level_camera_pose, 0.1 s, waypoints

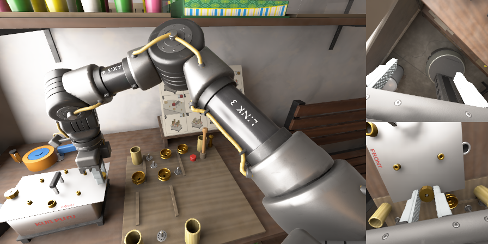R -248 408 353, 0 100 0, -24 0 97, 26. L -502 260 -57, 0 100 0, 76 0 65, 110. Base. Head -34 32. Camera 541, 0 52 85, 100 0 0
R438602338500600500476500597026 L375565236500600500576500565110 B500500500 E500500

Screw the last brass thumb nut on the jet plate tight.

R438602338500600500524500597000 L375565236500600500577500564110 E503501
